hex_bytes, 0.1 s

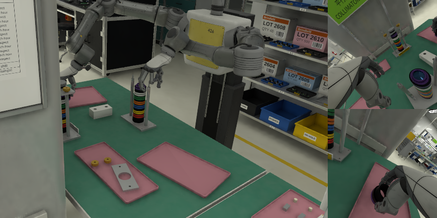R -437 699 1547, 0 100 -1, -92 0 -40, 46, tips 13 18 134, 25 80 135, 6 82 135, -11 44 65. L -8 528 1330, 0 100 0, 76 0 65, 65, tips 12 -10 134, 26 -91 135, 7 -91 135, -11 -44 71. Base. Camera 755, 4 43 90, 100 -9 0

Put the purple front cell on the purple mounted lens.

8BF75F7598067F87D6B308008008008008008008008008008008027F46FD79D80880080080060280080080080080080080080080080080680F800800800
